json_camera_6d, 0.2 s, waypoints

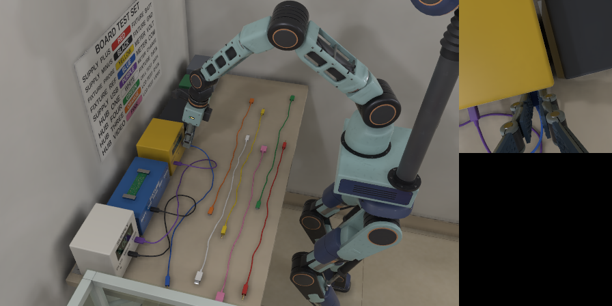R -144 -42 1528, -24 67 71, 25 -66 71, 11. Base. Camera 1074, 0 -73 -68
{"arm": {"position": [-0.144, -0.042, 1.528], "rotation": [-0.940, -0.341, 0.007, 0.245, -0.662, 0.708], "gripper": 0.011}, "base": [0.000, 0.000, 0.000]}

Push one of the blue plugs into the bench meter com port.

{"arm": {"position": [-0.149, -0.043, 1.528], "rotation": [-0.936, -0.352, -0.004, 0.247, -0.663, 0.707], "gripper": 0.000}, "base": [0.000, 0.000, 0.000]}
